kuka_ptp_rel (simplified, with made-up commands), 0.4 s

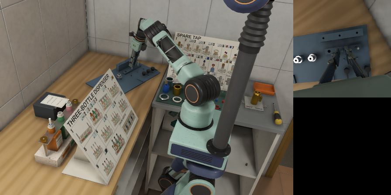R joints 37 70 -39 48 51 64 123, 518 -548 912, 24 -6 -97, -24 -97 0, 21. Torso joints 391. Base. Camera -11 902 1722, 23 -79 -57, -95 -32 7

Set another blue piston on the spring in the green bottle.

PTP_REL {A1 -0.15, A2 1.17, A3 -0.79, A4 -0.26, A5 1.29, A6 -0.39, A7 -0.21}
